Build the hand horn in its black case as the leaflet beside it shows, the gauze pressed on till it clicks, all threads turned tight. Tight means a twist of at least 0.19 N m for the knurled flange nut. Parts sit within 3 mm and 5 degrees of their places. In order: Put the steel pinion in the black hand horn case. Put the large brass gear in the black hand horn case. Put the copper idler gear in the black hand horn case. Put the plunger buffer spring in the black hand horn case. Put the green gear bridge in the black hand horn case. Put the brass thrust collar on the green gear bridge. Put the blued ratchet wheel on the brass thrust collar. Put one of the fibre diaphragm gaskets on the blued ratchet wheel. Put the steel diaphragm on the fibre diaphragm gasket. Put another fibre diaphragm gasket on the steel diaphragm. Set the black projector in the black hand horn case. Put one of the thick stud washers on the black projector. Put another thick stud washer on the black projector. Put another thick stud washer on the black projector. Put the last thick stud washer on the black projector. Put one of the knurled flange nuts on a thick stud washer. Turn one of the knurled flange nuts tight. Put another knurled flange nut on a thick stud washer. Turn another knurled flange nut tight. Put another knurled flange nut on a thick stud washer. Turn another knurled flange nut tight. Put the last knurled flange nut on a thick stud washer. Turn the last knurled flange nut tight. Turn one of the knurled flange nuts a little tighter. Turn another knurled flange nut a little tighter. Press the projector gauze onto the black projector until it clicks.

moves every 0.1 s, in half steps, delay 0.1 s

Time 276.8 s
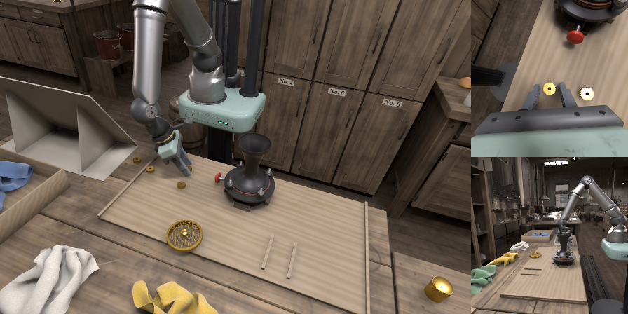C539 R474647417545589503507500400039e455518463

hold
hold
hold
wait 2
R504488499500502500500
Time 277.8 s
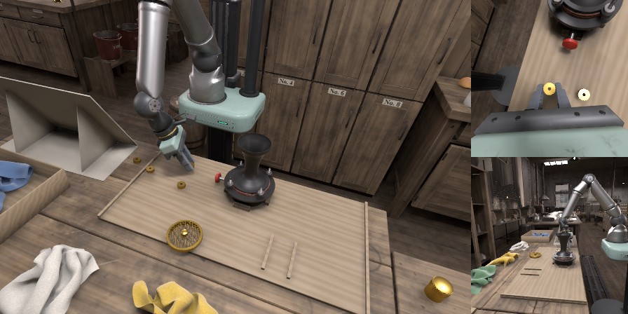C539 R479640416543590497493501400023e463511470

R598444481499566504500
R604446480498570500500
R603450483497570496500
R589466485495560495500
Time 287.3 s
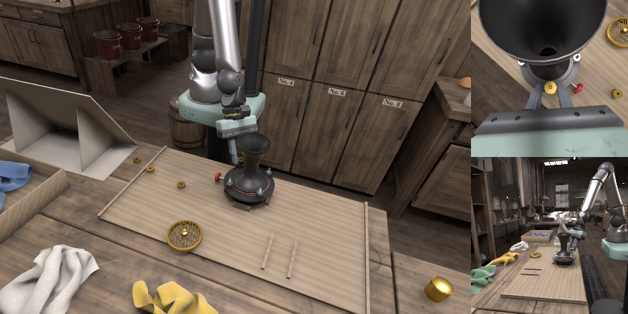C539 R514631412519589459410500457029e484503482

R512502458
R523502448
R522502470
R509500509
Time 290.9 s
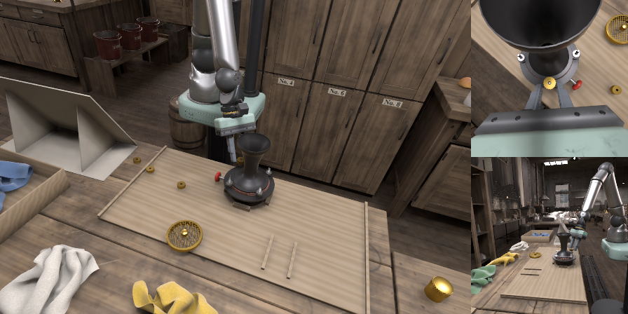C539 R513631413520589459409500457029e482503483

R520502446
R524502460
R516500496
R497498533
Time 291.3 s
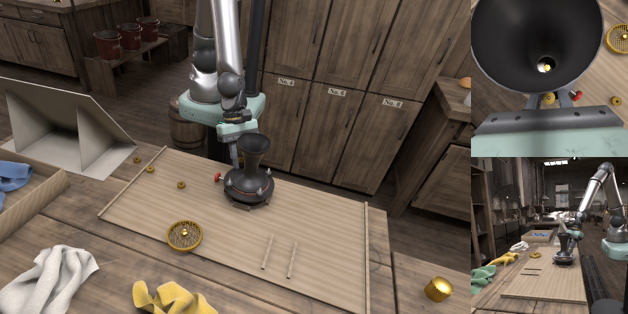C539 R516632405520589459410500457029e490505479

R479498552
R473498536
R482500505
R505502467
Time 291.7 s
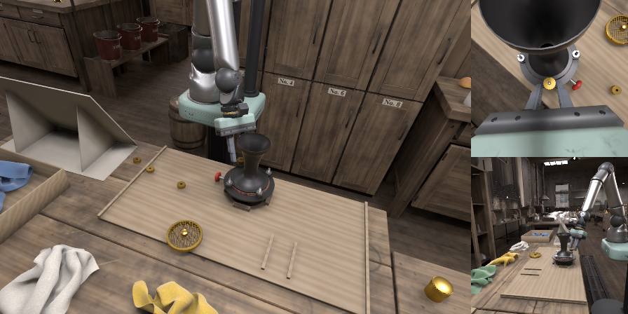C539 R513631413520589459409500457029e483503483

R522502444
R522502460
R513500494
R495498533
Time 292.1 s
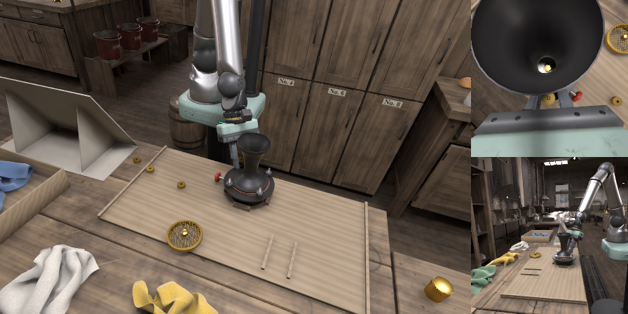C539 R516632405520589459410500457029e489505479

R479500552
R475500536
R484500502
R505502467
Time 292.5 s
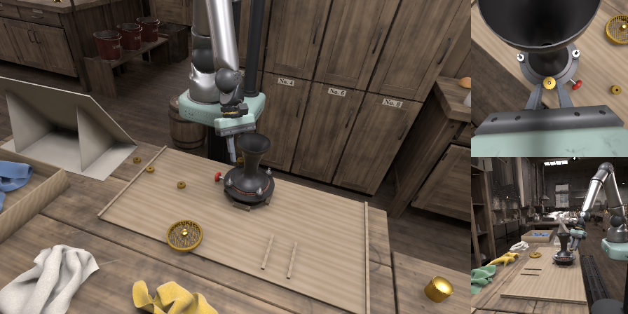C539 R513631413519589459409500458029e482503483

R522500446
R524500460
R515500494
R495498533
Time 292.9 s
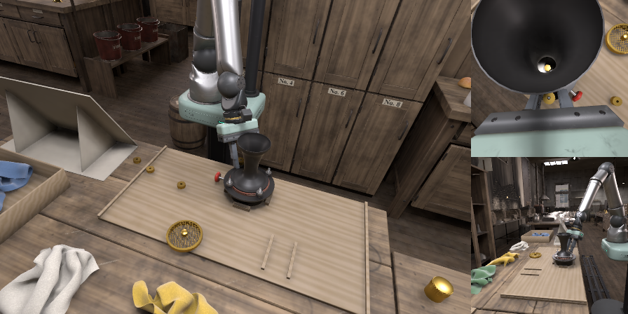C539 R516631405520589459410500457029e490505480

R477498552
R475498536
R484500502
R505502467
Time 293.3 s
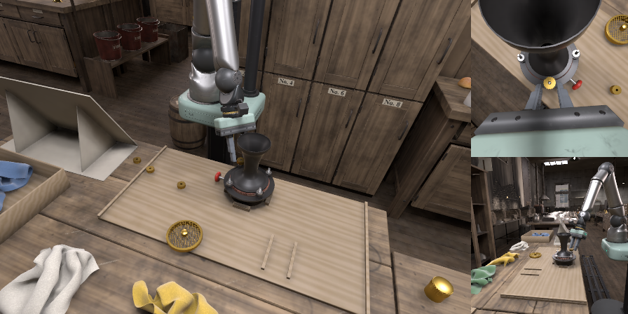C539 R512631413520589459409500457029e482503483

R520502446e545514475
R524502460e538512482
R515500494e516502498
R497498533
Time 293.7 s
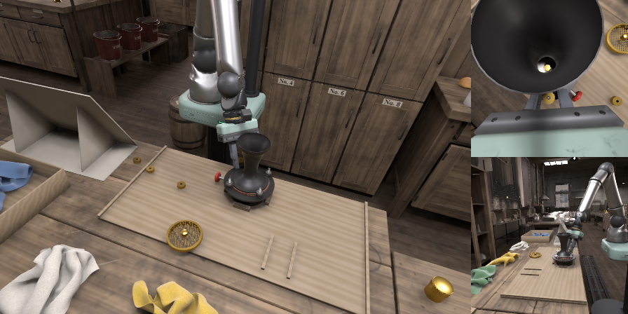C539 R516632405520589459410500457029e489505479

R477498552
R475500534
R481500507
R491502495
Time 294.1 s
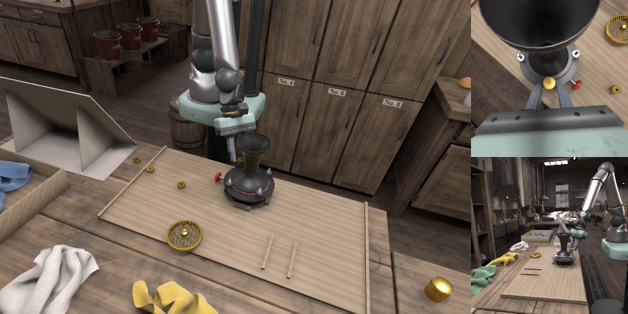C539 R513631413520589459409500457029e482503483

hold
hold
R509500468
R522500444
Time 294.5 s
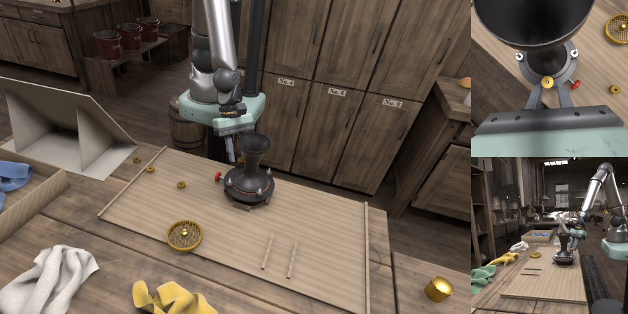C539 R512631412520589459410501457030e484504481

R526502458
R517500493
R496498529
R481500547
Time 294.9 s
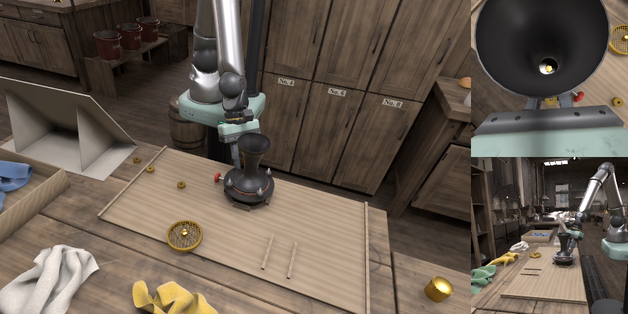C539 R516631406520589459410500457030e488504480

R481500533
R491500507
R497502496
R498500498
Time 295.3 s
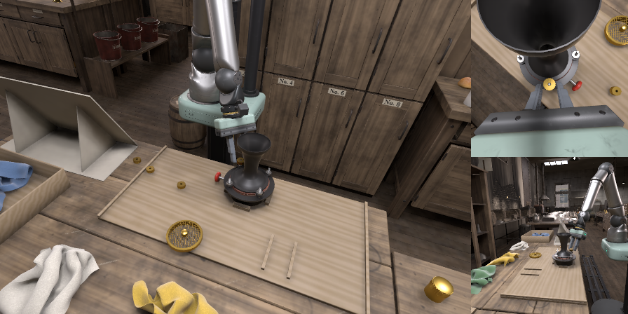C539 R513631411520589459410500457029e483504482

hold
hold
hold
R499492504
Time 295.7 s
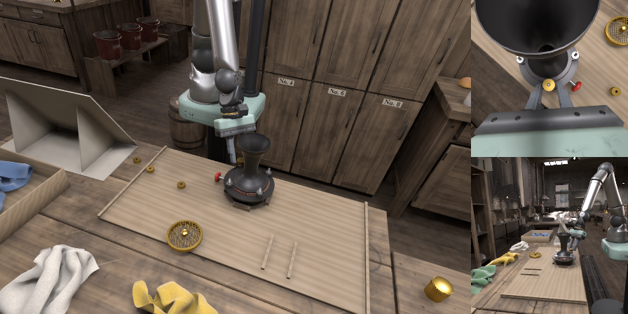C539 R513631411520589459410500457029e483503482

R495484507
R485474510500494502500
R471474506502486502500
R450486493505470503500
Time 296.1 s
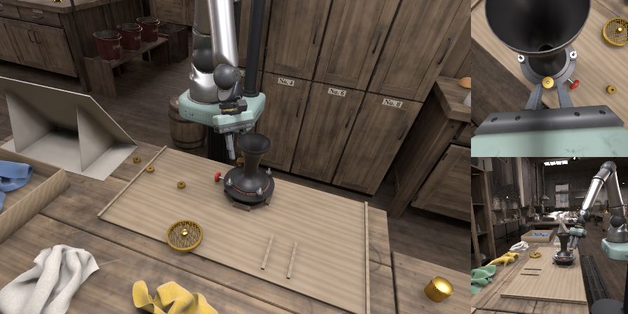C539 R511627413520589460411500454029e485501489

R428504478505456505500
R412518467505444503500
R403524462504436499509
R401528458502434498500
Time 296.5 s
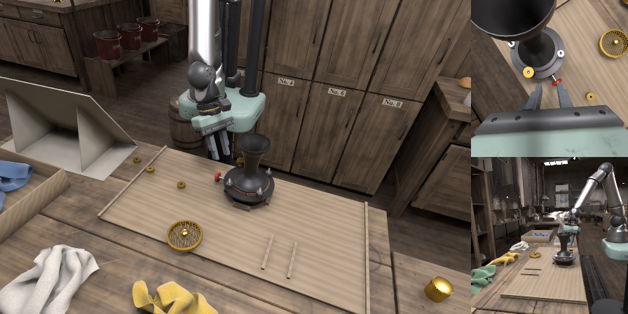C539 R494628408531591472433500425032e475505478

R405530460499438496500
R420534467497448494500
R438536475497460494500
R463532485497476496500
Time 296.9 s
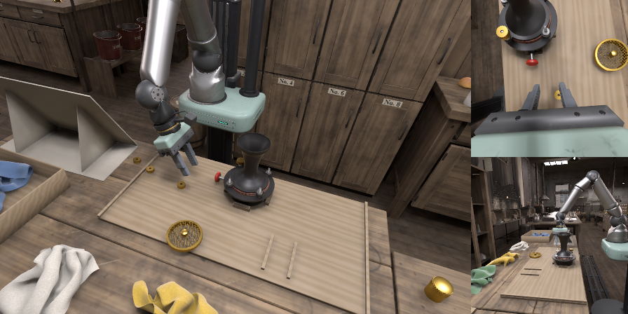C539 R476634400542590487468501405038e464513466

R485524492498490498500
R496512499
R500504500
hold
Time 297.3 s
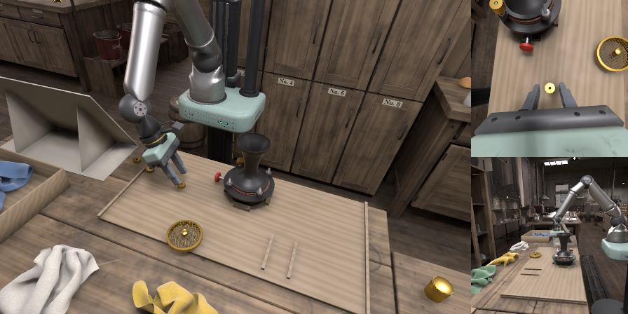C539 R471640398545589491479500402038e459518461

hold
hold
R500506500
R500514500
R502524500
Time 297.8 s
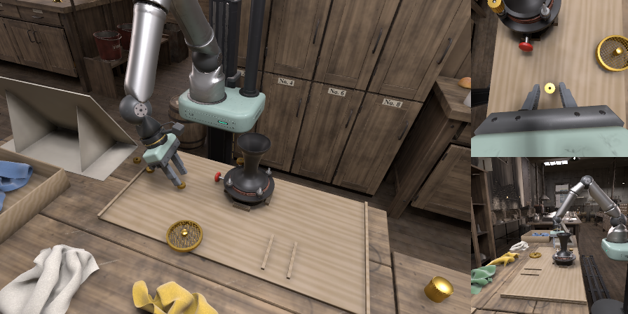C539 R471641398545589490479500402038e459519460

R502530500
R500528500
R500518500
R500510500
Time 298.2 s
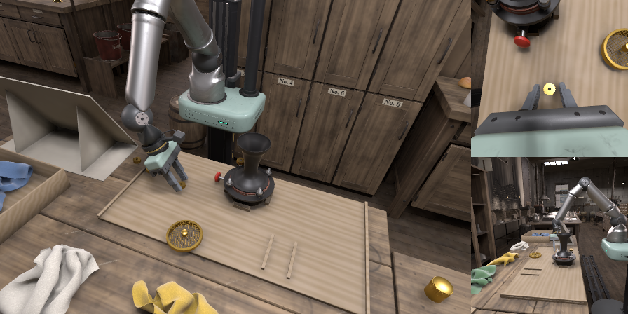C539 R471646398545589490479500402038e457522457

hold
hold
R500498500500500500461
hold
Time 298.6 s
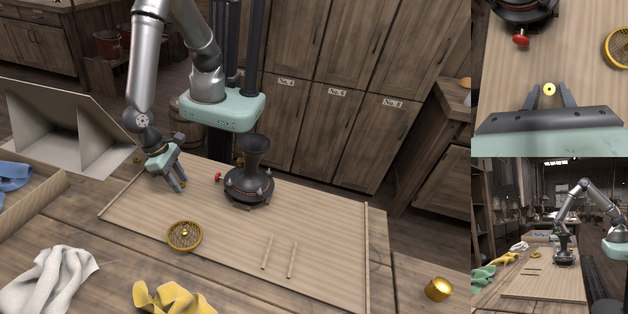C539 R471647398545589490479500402033e457522457

hold
hold
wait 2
R504490499500498502500
R512476498500494502500
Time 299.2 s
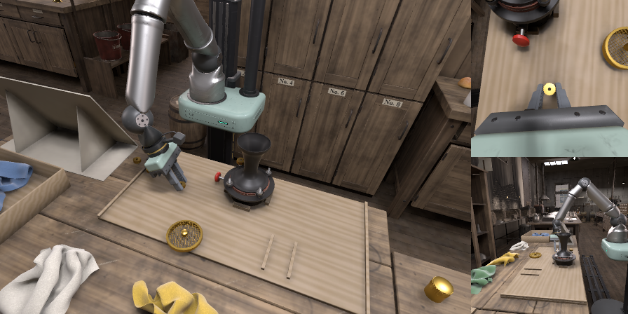C539 R471647398545589491479500402023e457522457

R531460493500484502500
R551448486500474502500
R572442481500462502500
R590444480500454502500
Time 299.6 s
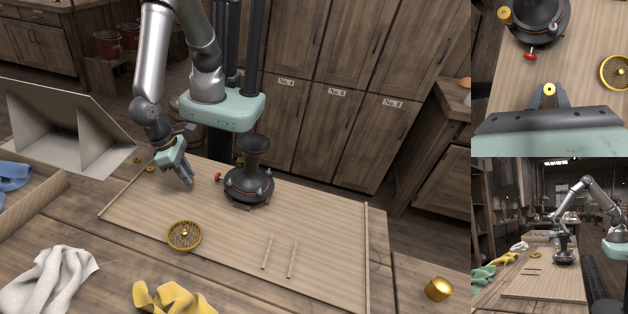C539 R483636396544590499499500400023e465518459

R596446478500452500500
R594448478502452498500
R576466482502460498500
R559486487501470496500
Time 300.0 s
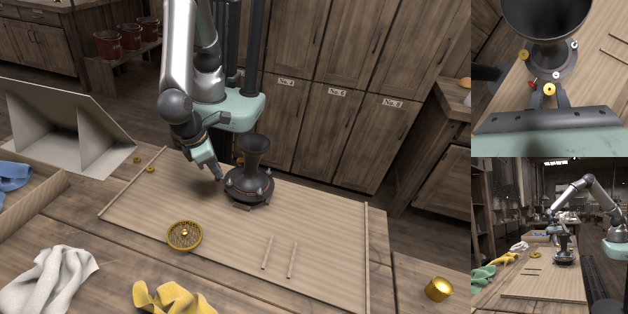C539 R502625391541590515534500406023e474520456

R535502493499484496500
R514510496500494498500
R504508499
hold
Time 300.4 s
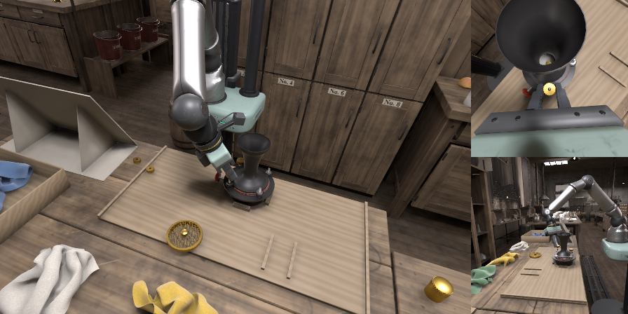C539 R507626390542589519541500409023e475522453

hold
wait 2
R500502500
R500506500
R500510500
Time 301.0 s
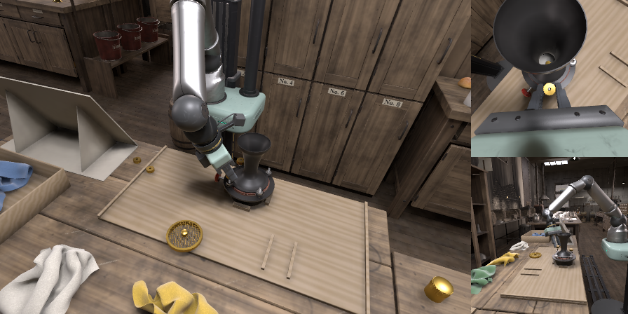C539 R507627390542589519541500409023e475522453

R500510500
R500508500
R500510500
R500510500
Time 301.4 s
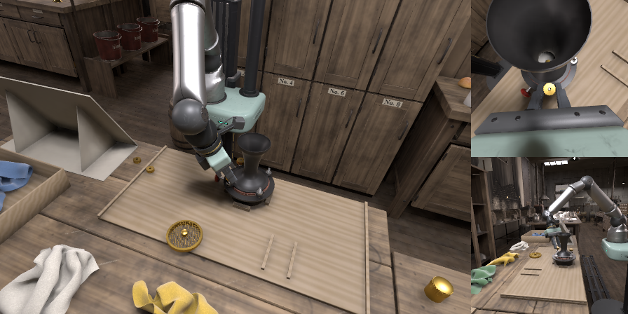C539 R507629390542589519541500409023e475523452

R500510500
R500508500
hold
hold
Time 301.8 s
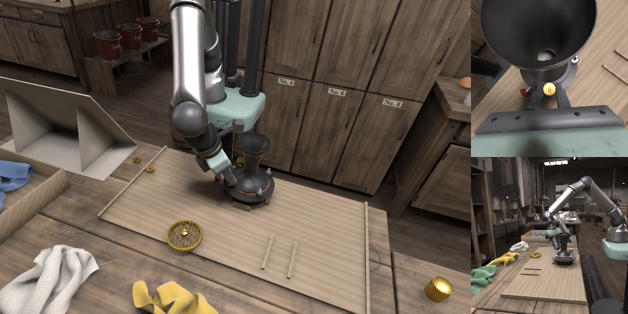C539 R507630390542589519541500409023e475524451

R500500500
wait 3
R500500500500500500510
R500500500500500500505
hold
hold
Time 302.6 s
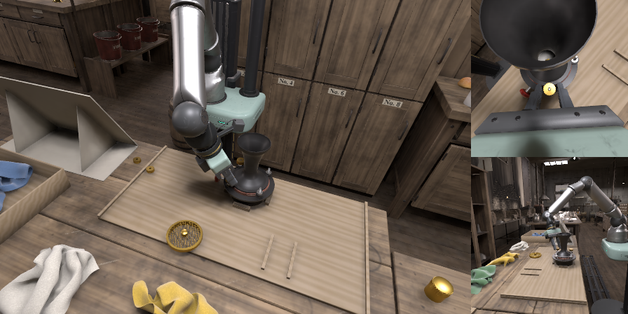C539 R507630390542589519541500409028e475524451

R495502495
R484506486
R490508487
R525504506
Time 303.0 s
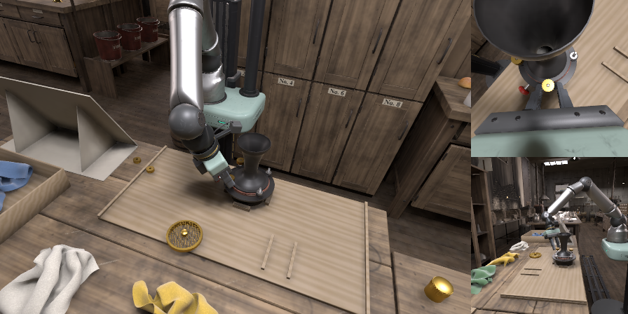C539 R505631389542589519541500409029e474525450

R547502519
R534500521
R496500511
R456500492
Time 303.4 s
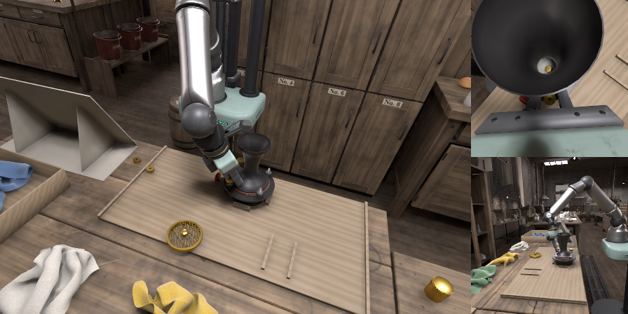C539 R511631392542589519541500409028e476524451

R448500477
R468500478
R508500489
R544500510
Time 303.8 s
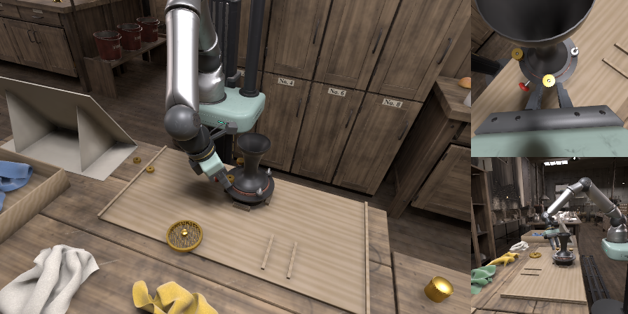C539 R504631388542589519541500409029e474525450

R552500523
R532500524
R494500511
R456500490
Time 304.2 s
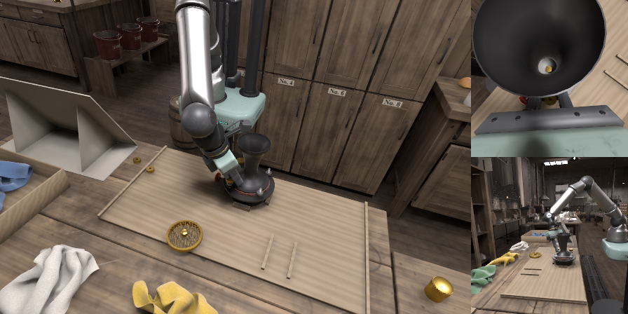C539 R511631392542589519541500409028e476523451

R448500477
R468500478
R506500489
R542500508
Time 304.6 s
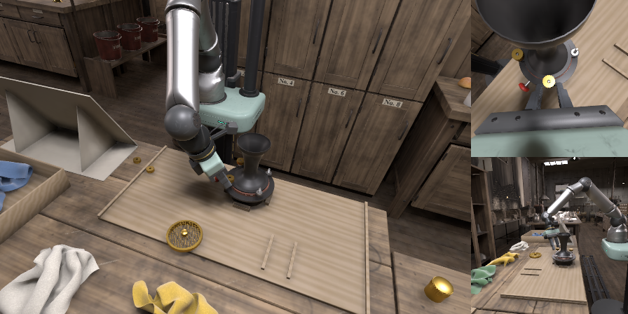C539 R504631388542589519541500409029e474525450

R552500523
R532500522
R496500511
R456500490500500500500
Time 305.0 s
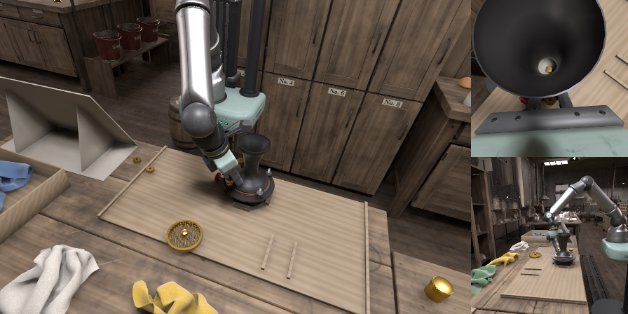C539 R510631392542589519541500409029e476523452

R448500477
R470500478
R506500489
R542500510
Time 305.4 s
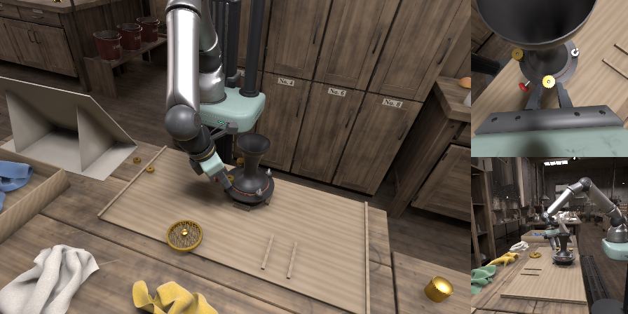C539 R504631388541589519541500409029e474525450

R552500523
R532500522
R494500511
R456500490
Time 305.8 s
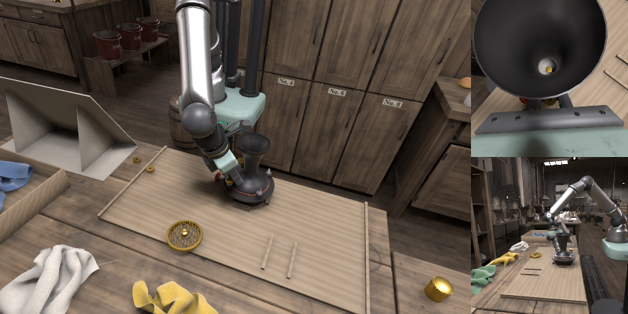C539 R510631392541589519541500409029e476523452

R450500477
R470500478
R506500489
R542500510
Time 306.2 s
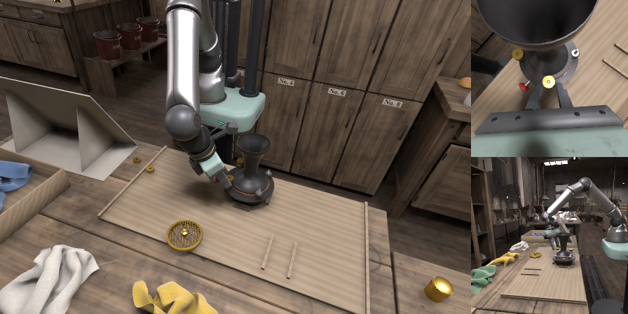C539 R504631388541589519541500409029e474525450

R554500522
R534500521
R496500511
R456500490
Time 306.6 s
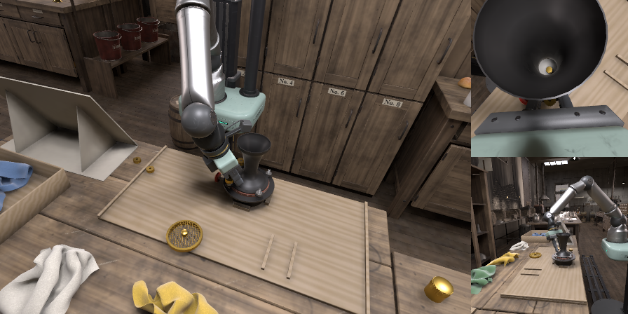C539 R511631392541589519541500409028e477523451

R448500477
R470500478
R508500489
R544500510
